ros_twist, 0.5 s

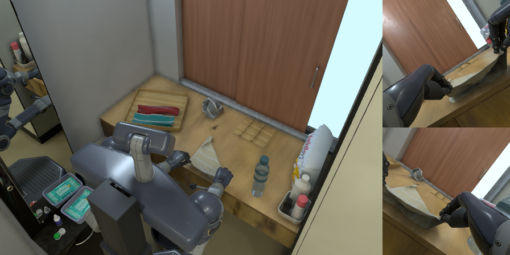R 467 -52 865, 58 18 -79, 78 13 61, 0, tips 15 43 125, 25 49 125, 5 52 126, -13 47 122, -28 49 110. L 447 142 854, 69 -17 -71, -71 7 -70, 0, tips 13 -43 124, 22 -47 124, 4 -52 127, -12 -47 120, -28 -49 109. Base. Camera -418 -543 2235, 55 42 -72, 60 -80 -1

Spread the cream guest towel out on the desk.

right_twist: {linear: {x: 0.022, y: 0.025, z: 0.093}, angular: {x: 0.06, y: -0.12, z: -0.09}}
right_gripper: {position: 0.000}
right_thumb: {thumb_x: 0.000, thumb_y: 0.000, thumb_z: 0.000}
right_index: {index_x: 0.000, index_y: 0.000, index_z: 0.000}
right_middle: {middle_x: 0.000, middle_y: 0.000, middle_z: 0.000}
right_ring: {ring_x: 0.000, ring_y: 0.000, ring_z: 0.000}
right_little: {little_x: 0.000, little_y: 0.000, little_z: 0.000}
left_twist: {linear: {x: 0.057, y: 0.033, z: 0.116}, angular: {x: 0.01, y: 0.11, z: -0.08}}
left_gripper: {position: 0.000}
left_thumb: {thumb_x: 0.000, thumb_y: -0.006, thumb_z: -0.004}
left_index: {index_x: 0.000, index_y: 0.000, index_z: 0.000}
left_middle: {middle_x: 0.001, middle_y: 0.004, middle_z: -0.001}
left_ring: {ring_x: 0.002, ring_y: 0.004, ring_z: 0.000}
left_little: {little_x: 0.000, little_y: 0.000, little_z: 0.000}
cmd_vel: {linear: {x: 0.000, y: 0.000}, angular: {z: 0.000}}
